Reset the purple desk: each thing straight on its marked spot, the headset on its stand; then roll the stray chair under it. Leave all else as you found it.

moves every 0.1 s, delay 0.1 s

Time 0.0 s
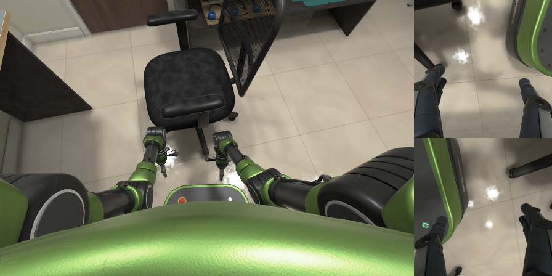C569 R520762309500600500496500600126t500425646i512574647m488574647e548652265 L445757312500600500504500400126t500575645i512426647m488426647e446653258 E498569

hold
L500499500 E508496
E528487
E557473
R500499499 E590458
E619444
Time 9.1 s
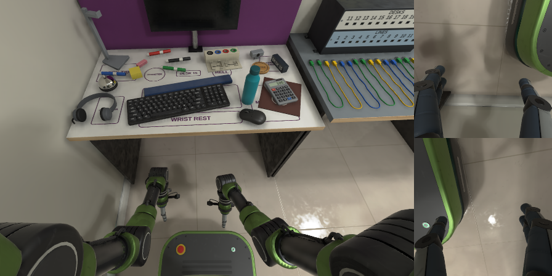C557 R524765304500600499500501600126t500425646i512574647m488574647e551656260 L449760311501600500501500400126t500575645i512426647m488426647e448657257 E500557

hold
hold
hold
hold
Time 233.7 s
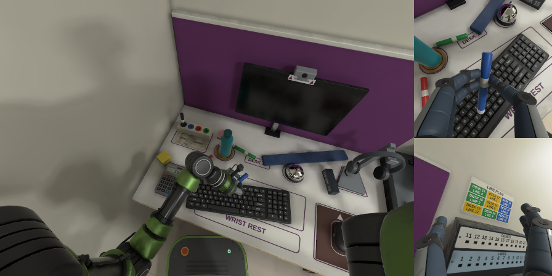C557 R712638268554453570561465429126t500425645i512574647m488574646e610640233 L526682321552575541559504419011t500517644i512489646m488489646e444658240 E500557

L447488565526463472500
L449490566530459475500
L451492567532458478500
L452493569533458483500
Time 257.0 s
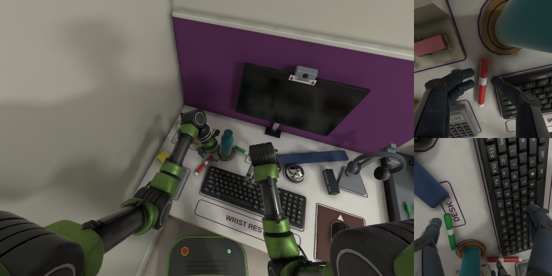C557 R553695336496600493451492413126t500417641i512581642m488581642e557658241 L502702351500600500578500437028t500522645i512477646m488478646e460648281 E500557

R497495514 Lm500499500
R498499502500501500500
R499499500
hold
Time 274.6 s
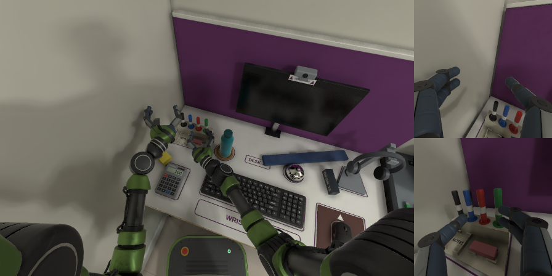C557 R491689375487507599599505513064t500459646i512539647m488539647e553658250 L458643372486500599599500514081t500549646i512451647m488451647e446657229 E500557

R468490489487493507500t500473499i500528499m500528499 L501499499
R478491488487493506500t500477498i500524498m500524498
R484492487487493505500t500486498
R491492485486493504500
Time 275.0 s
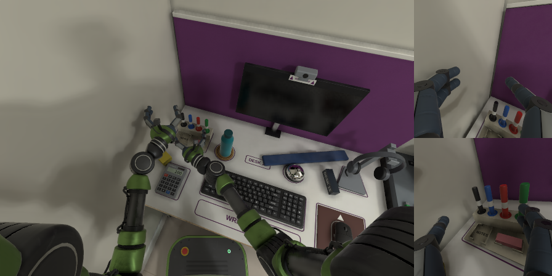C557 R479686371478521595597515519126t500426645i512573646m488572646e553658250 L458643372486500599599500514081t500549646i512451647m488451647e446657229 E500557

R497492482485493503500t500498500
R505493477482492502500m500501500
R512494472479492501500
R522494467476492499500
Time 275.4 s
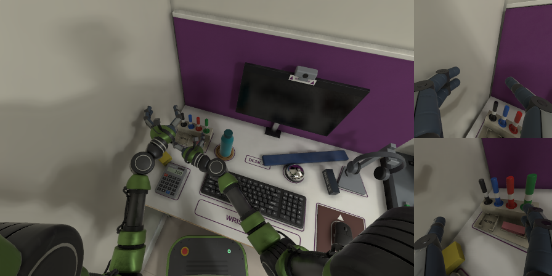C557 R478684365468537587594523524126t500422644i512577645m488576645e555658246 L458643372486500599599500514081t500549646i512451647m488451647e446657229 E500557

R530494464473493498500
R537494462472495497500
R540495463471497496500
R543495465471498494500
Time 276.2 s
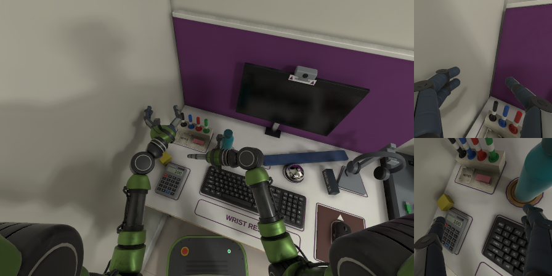C557 R504682341469585543595527514126t500422644i512577645m488576645e558658237 L458643372486500599599500514081t500549646i512451647m488451647e446657229 E500557

R551495485467509490500
R550494492470510490500
R545494497474510492500
R530496500483507495500
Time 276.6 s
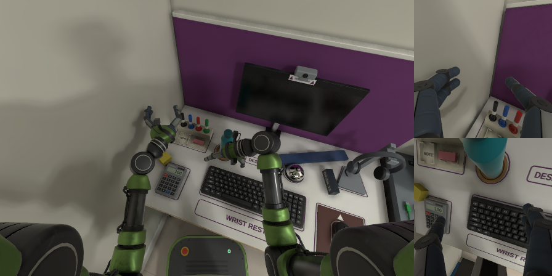C557 R522680335483598511598518495126t500422644i512577645m488576645e556658245 L458643372486500599599500514081t500549646i512451647m488451647e446657229 E500557

hold
hold
R500499499500500499500
hold
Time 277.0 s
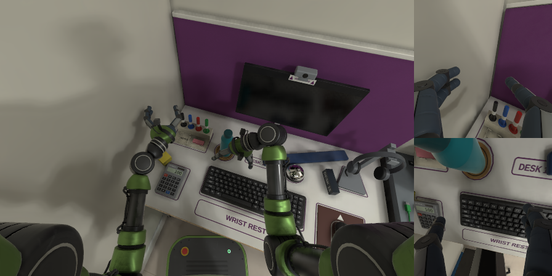C557 R528680335486599501598514489126t500422645i512577645m488576645e556658252 L458643372486500599599500514081t500549646i512451647m488451647e446657229 E500557

hold
hold
hold
B500498498
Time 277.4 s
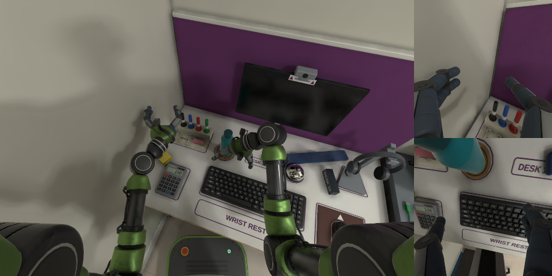C557 R528680335487599501598514489126t500422645i512577645m488576645e556658252 L458643372486500599599500514081t500549646i512451647m488451647e446657229 E500557

B500490491
B499477480
B498463467
B497451455
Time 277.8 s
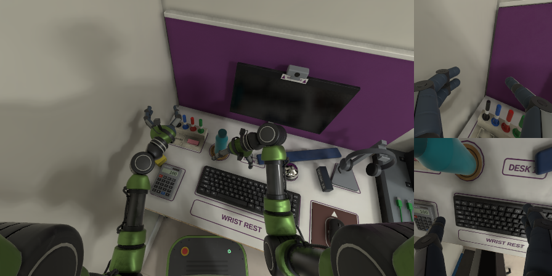C557 R529679335487599501599513489126t500422644i512577645m488576645e559657252 L459643372486500599599499514081t500549646i512451647m488451647e449657229 E500557

B496442447
B495438443
B495437442
B496441445
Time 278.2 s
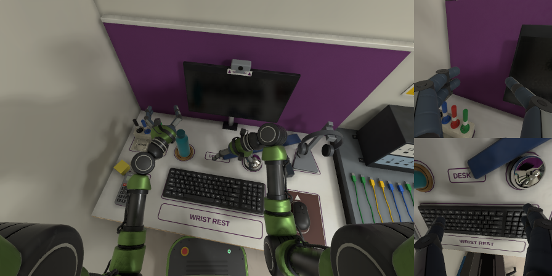C557 R527680335486599501598514489126t500422644i512577645m488576645e552657252 L458643371486500599599500514081t500549646i512451647m488451647e442657227 E500557

B496447451
B497458460
B498470471
B500484485
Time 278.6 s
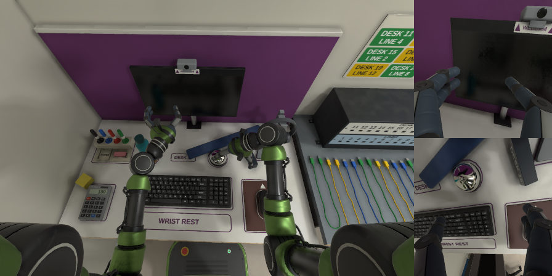C557 R526680335486599501598514489126t500422645i512577645m488576645e552658252 L457642371485500599599500515081t500549646i512451647m488451647e442657228 E500557

hold
hold
hold
hold
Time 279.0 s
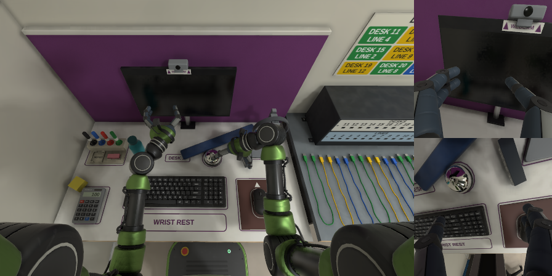C557 R527680335487599501598513489126t500422645i512577645m488576645e557658252 L458643372485500599599500515081t500549646i512451647m488451647e447657229 E500557

hold
hold
hold
hold
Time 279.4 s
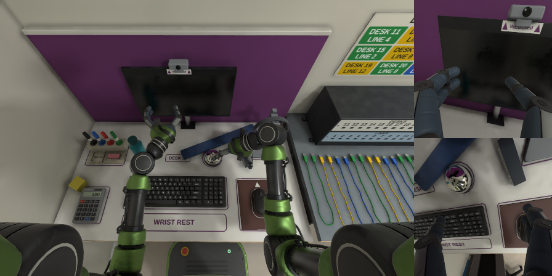C557 R527680335486599501598514489126t500422644i512577645m488576645e556658252 L458642372486500599599500514081t500549646i512451647m488451647e445657229 E500557

hold
hold
hold
R502500499500502500500 L501499499500501501500
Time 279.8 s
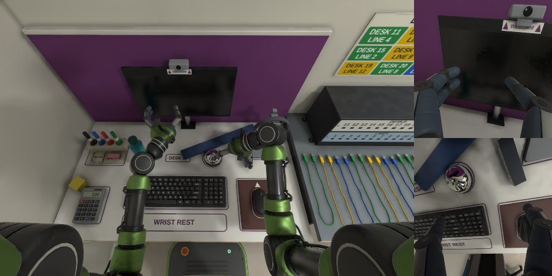C557 R528680335487599501598514489126t500422644i512577645m488576645e556658252 L458643372486500599599500514081t500549646i512451647m488451647e446657229 E500557

R509502496500511500500 L505500501500507508500
R519505492500522500500 L511501503500515516500
R540508486500537499500 L526505508499526528500
R559508482500548499500 L539510511500534537500
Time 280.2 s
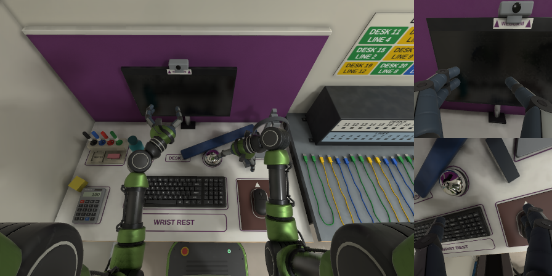C557 R531681334487599503596514474126t500422644i512577645m488576645e557658248 L460643372496499600599511504081t500549646i512451647m488451647e446657230 E500557

R573505483500555499500 L548517513500540543500
R577503489500558500500 L550523512501542545500
R568506502501557499500 L548529510502542546500
R555512515501554499500 L545534507503542546500
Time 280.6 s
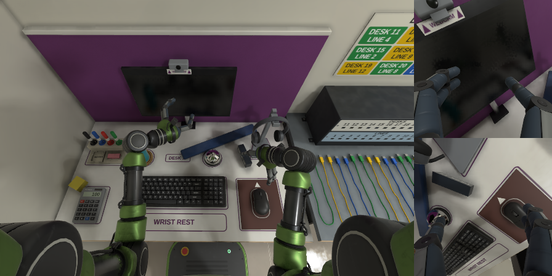C557 R555683330491599509560513421126t500422644i512577645m488576645e554657232 L477649377540507591573557463081t500549646i512451647m488451647e446658247 E500557

R536514522502546499500 L542538504505541545500
R521513521502536499500 L539540501507542545500
R509508514502522499500 L537541499508542545500
L535541497510542544500
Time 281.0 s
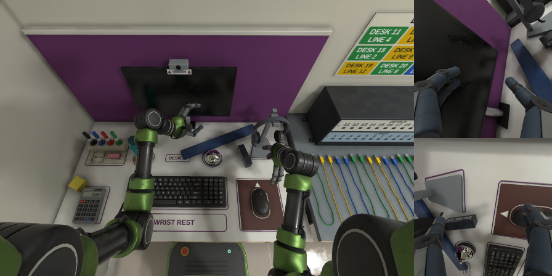C557 R568687336497599513512514402126t500422645i512576645m488576645e554657229 L493664378569533564509584447081t500549646i512451647m488451647e447655266 E500557

L532542497512543543500
L531542496513544542500
L529540497514545541500
L527537497515545540500
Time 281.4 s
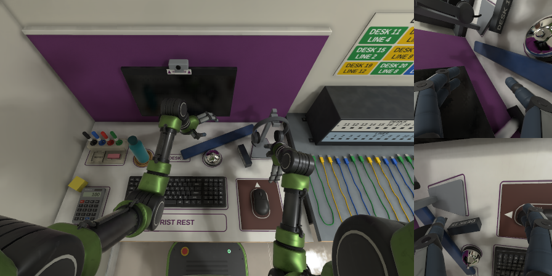C557 R568688337499599514507514401126t500422644i512576645m488576645e554657230 L505681377568566530437575478081t500549646i512451647m488451647e457649282 E500557

L525533497516546538500
L522528498517548536500
L519520500516549534500
L516514502515550532500
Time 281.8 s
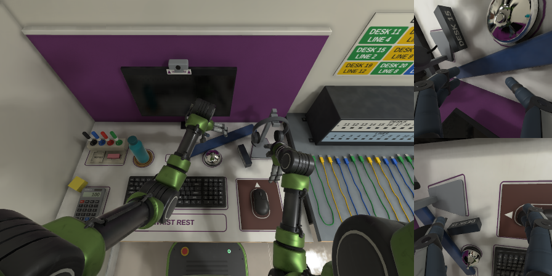C557 R568688337499599514507514401126t500422645i512576645m488576645e554657229 L512691376549586513414544527081t500549646i512451647m488451647e464646285 E500557

L512508504514550529500
L509507504511549526500
L506509504508543522500
L504513504506534517500
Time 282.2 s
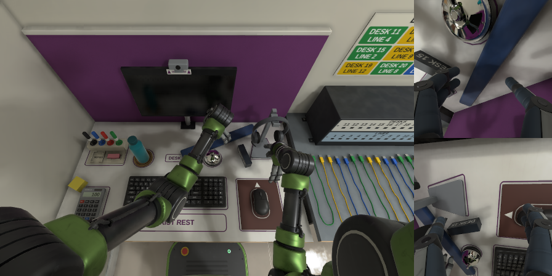C557 R568688337499599514508514401126t500422644i512576645m488576645e554657229 L516696377519598505442507581081t500549646i512451647m488451647e472643286 E500557

L502517503503522510500
L501518501502512505500
L500512500
L500506499
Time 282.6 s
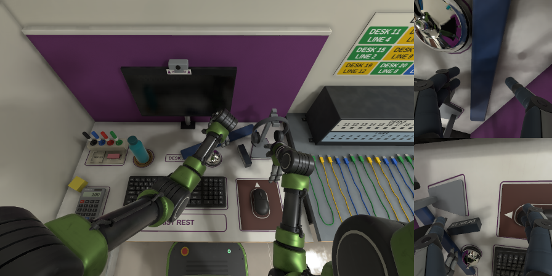C557 R568688337499599514508514401126t500422644i512576645m488576645e554657229 L517701378511599505460500591081t500549646i512451647m488451647e473643286 E500557

hold
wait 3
L499499499
R499500498 L498499499
hold
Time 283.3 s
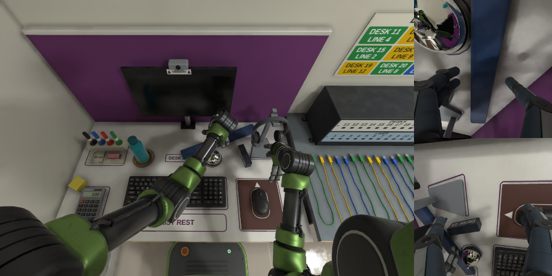C557 R568688337499599514508514401126t500422644i512576645m488576645e554657229 L517702378511599505459499591081t500549646i512451647m488451647e473643286 E500557

hold
R499499499
hold
hold
L500508500t500496500i500505500m500505500
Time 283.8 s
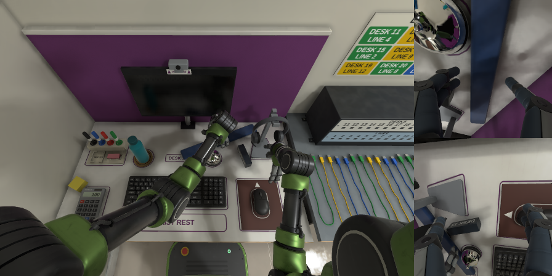C557 R568688337499599514508514401126t500422645i512576645m488576645e554657229 L517702378511599505459499591081t500549646i512451647m488451647e473643286 E500557

L501516500
L502521500t500496500i500505500m500505500
L502519500t500496500i500505500m500505500
L501512499t500495500i500505500m500505500
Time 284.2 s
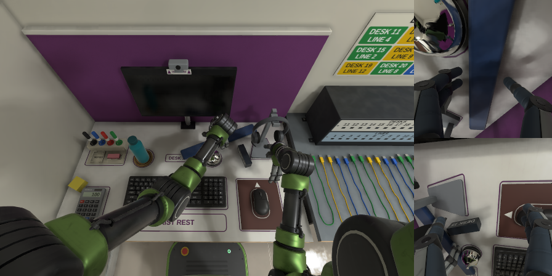C557 R568688337499599514508514401126t500422644i512576645m488576645e554657229 L517707379511599505459500591072t500545646i512456647m488456647e473642286 E500557

L500505499t500495500i500505500m500505500
Lt500495500i500505500m500505500
Lt500495500i500505500m500505500
Lt500495500i500505500m500505500
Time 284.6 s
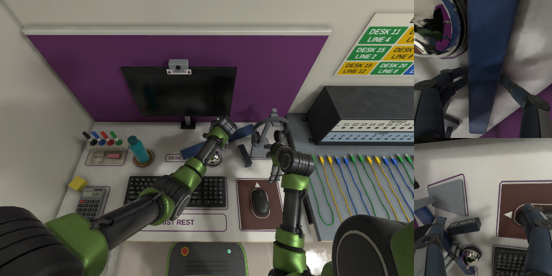C557 R568688337499599514508514401126t500422644i512576645m488576645e554657230 L518709379511599505459500591061t500539646i512459646m488463647e474642287 E500557

Lt500495500m500505500
Lt500499500i500505501m500505500
Lm500505500
Lt500495499i500504500m500503499
Lt500484497i500510499m500509498
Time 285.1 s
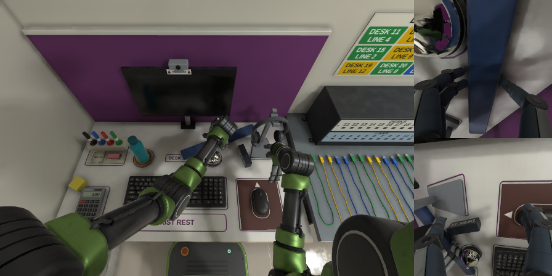C557 R568688337499599514508514401126t500422644i512576645m488576645e554657230 L518709379511599505459500591056t500537646i512461647m488467647e474642287 E500557

Lt500476493i500517497m500516496
Lt500477493i500518497m500520495
Lt500477493i500517497m500525494
Lt500479494
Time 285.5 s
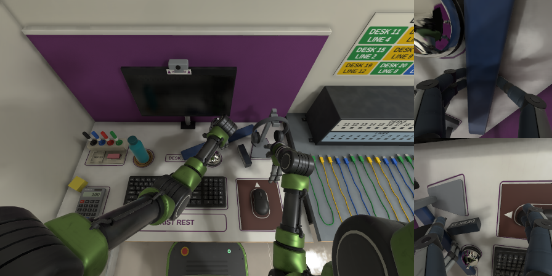C557 R568688337499599514508514401126t500422644i512576645m488576645e554657229 L518709379511599505459500591047t500530644i512466646m488466646e474642287 E500557

hold
hold
R495487491501499500500
R489472482503497500500
R480452472504495500500
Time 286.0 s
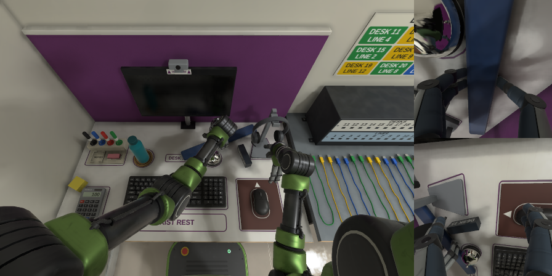C557 R567686336499599515508515401126t500422645i512576645m488576645e554657229 L518709379511599505459500591046t500530644i512466646m488467646e474642287 E500557

R472442473503492499500
R464452494502489499500
R460473522500486500500
R464508546499488500500
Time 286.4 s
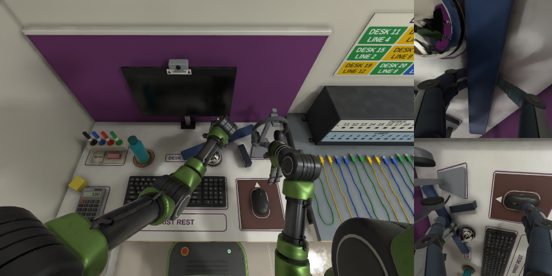C557 R556669332498598519520519404126t500422645i512577645m488576645e555657228 L518709379511599505459500591046t500530644i512467646m488468646e474642288 E500557

R472536556498491500500
R481556553498495500500
R487562545498498500500
R491557531498499500500
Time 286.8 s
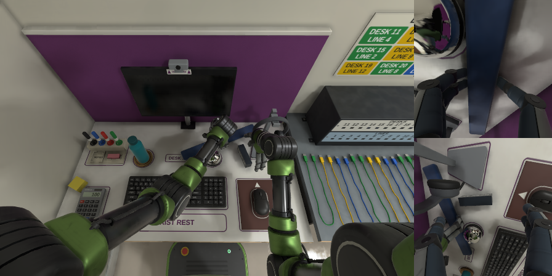C557 R549681348496599515528516405126t500422644i512576645m488576645e556658239 L518709379511599505459500591046t500530644i512467646m488468646e474642287 E500557

R495548519498500500500 L499497499
R497530508 L497484498
R499514503 L493467497500500500500
L481447492
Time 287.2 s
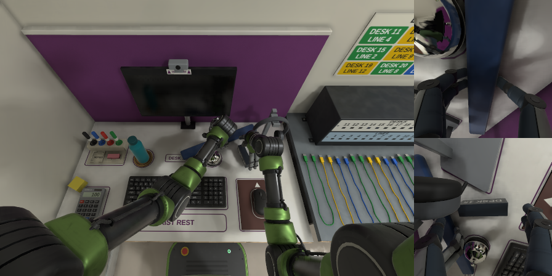C557 R547696354496599513528513405126t500422645i512576645m488576645e556658245 L517707378511599505459500591046t500530644i512467646m488468646e473642286 E500557

L468435485
L456431479
L450433474
L445440467
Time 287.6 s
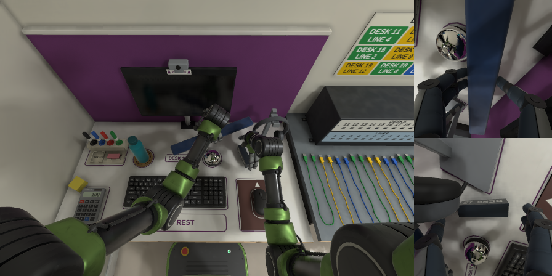C557 R547697354496599513528514405126t500422645i512576645m488576645e556658245 L507686374511599505459500591046t500530644i512467646m488468646e468647281 E500557

L443449460
L444468449
L448487439
L456509430499501500500
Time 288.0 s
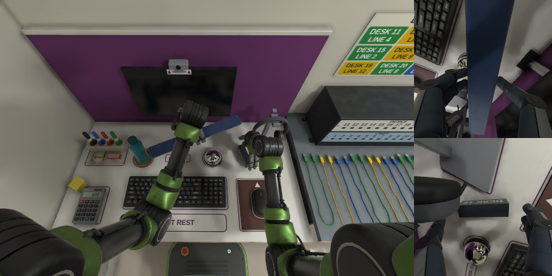C557 R547697354496599513528514405126t500422645i512576645m488576645e556658245 L486670356511599505459500591046t500530644i512467646m488468646e457654266 E500557

L464523425499503500500
L473532422500508500500
R500500499 L478534421500513501500
L482534421500518501500
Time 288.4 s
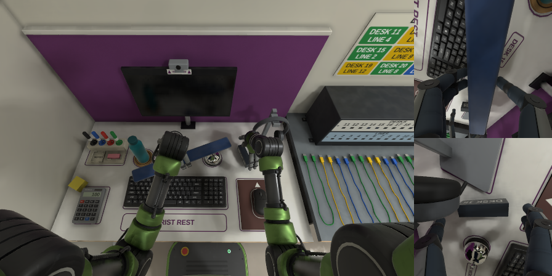C557 R547697355496599513528514405126t500422644i512576645m488576645e557658245 L476678334512599505464500593046t500530644i512467646m488468646e448658246 E500557

L484533421499520500500
L486533421499520500500
L487534422500519500500
L488535426500515500500
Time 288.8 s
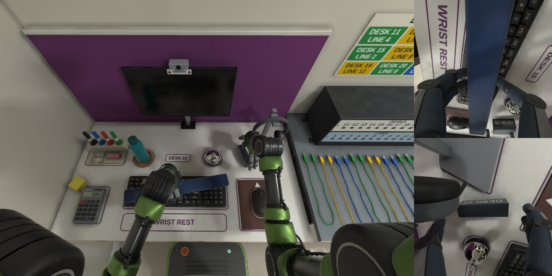C557 R547697355496599513528514405126t500422645i512576645m488576645e557658246 L471690307512599502487500599046t500530644i512467646m488468646e434653215 E500557

L490536432500511499500
L492534448
L495532464
L498527482500501500500
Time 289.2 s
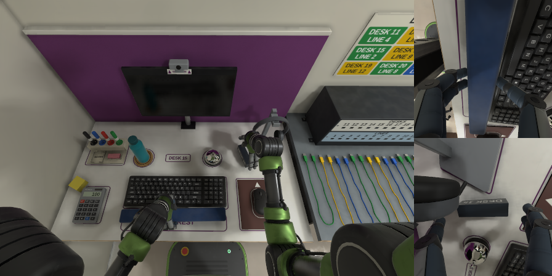C557 R547697355496599513528514405126t500422645i512576645m488576645e557658246 L468702286512599501499499600046t500530644i512467646m488468646e419640194 E500557

L499521492
L500513498
hold
hold
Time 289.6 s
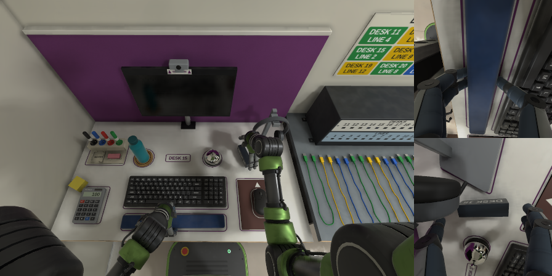C557 R547697355496599513528514405126t500422645i512576645m488576645e557658246 L467709282512599500500500600046t500530644i512467646m488468646e415637193 E500557

hold
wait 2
R501499500 L501500500500500500500
hold
hold
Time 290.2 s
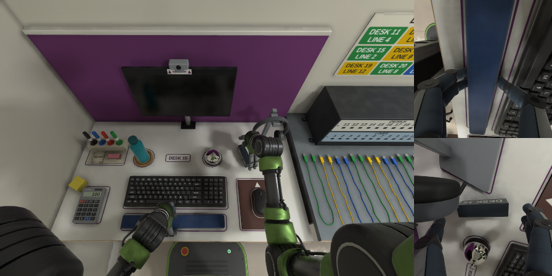C557 R547697355496599513528514405126t500422645i512576645m488576645e557658246 L467709282512599500500500600046t500530644i512467646m488468646e415638194 E500557

R500500500 L500500499
R500500500
hold
R500499499501499499500t500507501i500496501m500495501 L500501500t500484496i500511498m500518495
R499499498503492493500t500514501i500488501m500487501 L500500500t500495499i500504500m500506499
R496498497505484485500t500511501i500489501m500489501 L499499499t500501500i500499500m500499500
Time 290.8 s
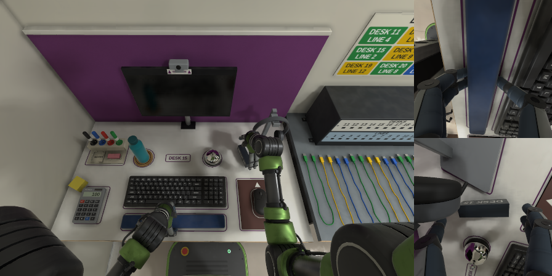C557 R547697355497599514529514405126t500427645i512574646m488573646e557658246 L467709282512599500500500600046t500531644i512467646m488468646e415638193 E500557

R493497495504472475500t500511500i500487500m500488500 L499498499t500501500i500498500m500498500
R490495493503463469500t500511500i500488500m500489500 L499496499t500502500i500497500m500497500
R489494491501456466500t500510500i500488500m500489500 L499487500500499500500t500502500i500496500m500496500
R488493489500452467500t500510500i500488500m500489500 L497476502500496500500t500509500i500492500m500493500
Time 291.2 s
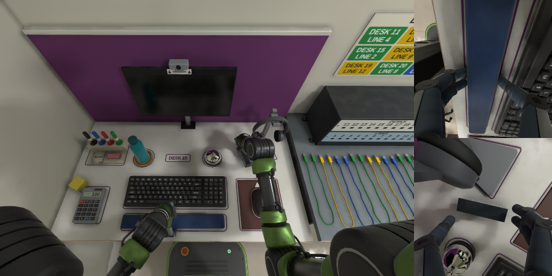C557 R545695353523595523567501426095t500444646i512555647m488555647e557658244 L467708282512599500500500600054t500535645i512464646m488464647e415637193 E500557

R489493488498449470500t500511500i500488500m500489500 L490466513498482499500i500493501
R490493487496448473500t500510500i500488500m500489500 L482462526496466498500i500497501m500496500
R493494489494448477500t500510500i500495500m500490500 L472466541496452497500t500502501m500499500
R495496492492451482500t500504500i500495500m500495500 L464474551497445497500
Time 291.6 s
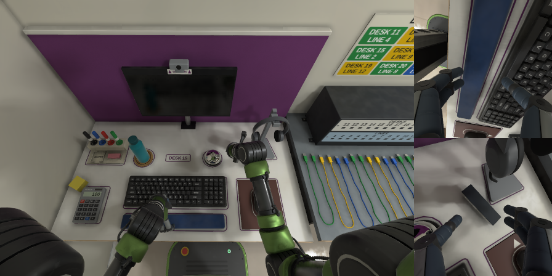C557 R542693350535585539593471478070t500456646i512542647m488543647e557658242 L462696290514599501468504595067t500543645i512458647m488458647e425641194 E500557

R499502501487464488500t500504500m500497500 L455483556499441497500
R503507510485480493500t500503499i500495500m500497500 L447489557500440497500
R505511513487492496500t500502500i500498500m500499500 L440492554502440498500
R506513510492498499500t500505500i500496500m500496500 L434494550504441500500
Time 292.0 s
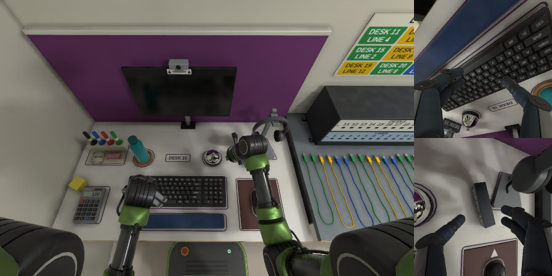C557 R542695351532587537591460514062t500460646i512539647m488539647e555658250 L445691309515598511415507552067t500543646i512458647m488458647e443652209 E500557

R504510505t500499500i500501500m500500499 L429495543505442502500
R502504501499500500500t500499500i500501500m500501500 L426496536506443503500
R501500499 L423497527507444504500
Rm500501500 L421498519507446505500
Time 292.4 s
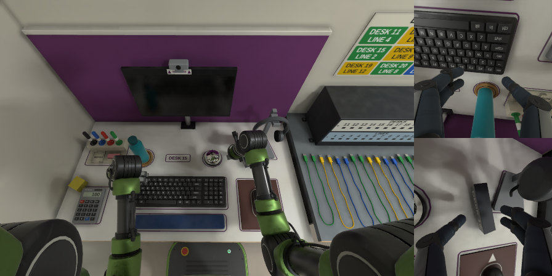C557 R543697352532588535591461516062t500460646i512539647m488539646e555657252 L423690321504597522400505495067t500543646i512458647m488458647e448656224 E500557

L418499510507449507500
L418499501506452508500
L418500492506455508500
L419502486505458509500
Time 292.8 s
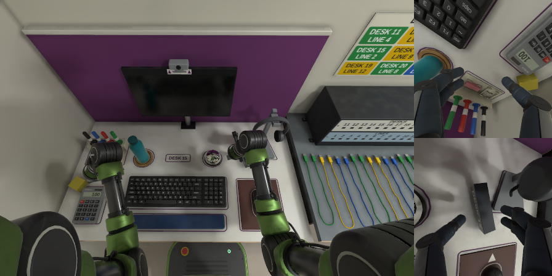C557 R543697352532588535590461516062t500460646i512539647m488539646e555657252 L395690324482595526421502439067t500543646i512458647m488458647e447658240 E500557

L423508483505463508500
L429513483503469508500
L445521488502480505500
L462524495501490503500
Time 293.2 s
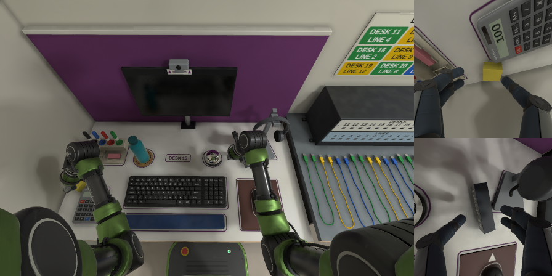C557 R543697352532588535590461516062t500460646i512539647m488539646e555657252 L368692319465591520453501412067t500543646i512458647m488458647e442657250 E500557

L481519499
L493510500
L499502500500500501500
hold
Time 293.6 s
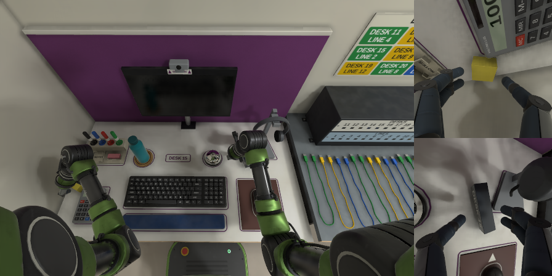C557 R543697352532588535590461516062t500460646i512539647m488539646e555657252 L361699318462591518457500409067t500543646i512458647m488458647e439657254 E500557

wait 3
L501499499
L502499499
hold
hold
